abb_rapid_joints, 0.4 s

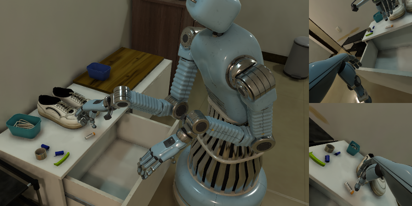R joints 39 -5 1 110 -44 -87 42, 630 -202 511, 0 0 -100, 71 -70 -1, 34, tips 16 64 127, 25 114 128, 6 114 127, -11 115 122, -27 118 106. L joints -4 -2 -20 144 -19 -75 10, 418 101 484, -14 0 -99, -99 0 14, 108, tips 16 -23 126, 25 -155 127, 6 -155 127, -11 -156 122, -28 -156 103. Torso joints 81. Camera 744 780 1296, -33 -76 -56, -93 35 6
T_ROB_R: MoveAbsJ [39.0,-5.4,1.1,109.8,-43.6,-86.8,42.4], vmax, fine, tool0;
T_ROB_R: g_MoveTo 34.2;
T_ROB_R: Set_thumb [16.1,63.7,126.9];
T_ROB_R: Set_index [24.8,114.2,127.5];
T_ROB_R: Set_middle [6.5,114.5,127.4];
T_ROB_R: Set_ring [-11.3,115.4,122.4];
T_ROB_R: Set_little [-27.5,118.1,106.1];
T_ROB_L: MoveAbsJ [-4.2,-1.9,-20.2,144.0,-19.2,-75.3,9.6], vmax, fine, tool0;
T_ROB_L: g_MoveTo 108.0;
T_ROB_L: Set_thumb [16.1,-22.9,126.4];
T_ROB_L: Set_index [24.9,-155.2,127.3];
T_ROB_L: Set_middle [6.5,-155.1,127.3];
T_ROB_L: Set_ring [-11.4,-155.8,122.4];
T_ROB_L: Set_little [-28.0,-155.7,103.1];
Set_torso [81.0];

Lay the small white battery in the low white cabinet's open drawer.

T_ROB_R: MoveAbsJ [38.7,-5.4,1.0,109.3,-43.6,-86.2,42.9], vmax, fine, tool0;
T_ROB_R: g_MoveTo 32.2;
T_ROB_R: Set_thumb [16.1,65.7,126.9];
T_ROB_R: Set_index [24.8,113.2,127.6];
T_ROB_R: Set_middle [6.5,112.5,127.4];
T_ROB_R: Set_ring [-11.3,113.4,122.4];
T_ROB_R: Set_little [-27.5,116.1,106.1];
T_ROB_L: MoveAbsJ [-4.3,-1.9,-20.1,143.6,-19.1,-75.1,9.6], vmax, fine, tool0;
Set_torso [81.8];
